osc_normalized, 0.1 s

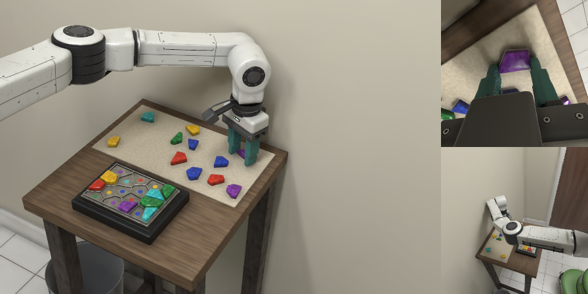R 746 -459 20, 0 0 -100, -69 -72 0, 42. Base. Camera -245 -476 836, 78 5 -63, 10 -99 4

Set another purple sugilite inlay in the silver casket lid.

[-0.002, 0.001, 0.039, 0.000, 0.000, -0.007, 0.24, 0.000, 0.000, 0.000]
